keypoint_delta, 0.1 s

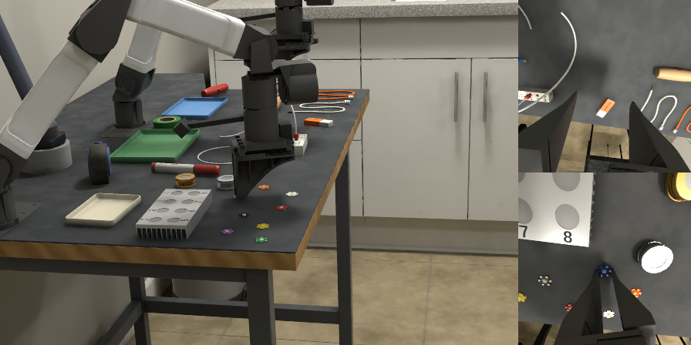R -60 489 1378, 0 100 0, -14 0 99, 19. L 7 383 1815, 1 100 0, 23 0 97, 75. Camera 501, -2 32 95, 100 5 0

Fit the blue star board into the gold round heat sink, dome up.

R496490499498499505499499496
